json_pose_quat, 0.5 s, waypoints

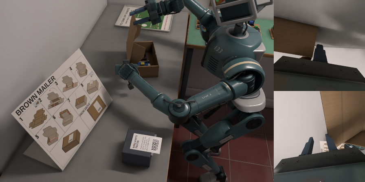R 502 -92 314, 94 3 -33, -33 0 -94, 41. L 547 -54 53, 4 -85 -53, 100 4 1, 0. Base. Camera 539 1082 946, -3 -73 -69, -100 4 1
{"right": {"position": [0.502, -0.092, 0.314], "rotation": [0.417, -0.583, 0.571, -0.400], "gripper": 0.041}, "left": {"position": [0.547, -0.054, 0.053], "rotation": [0.355, 0.608, 0.627, -0.333], "gripper": 0.000}, "base": [0.000, 0.000, 0.000]}

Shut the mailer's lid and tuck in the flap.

{"right": {"position": [0.491, -0.092, 0.256], "rotation": [0.306, -0.647, 0.633, -0.295], "gripper": 0.060}, "left": {"position": [0.548, -0.053, 0.052], "rotation": [0.355, 0.607, 0.628, -0.334]}}
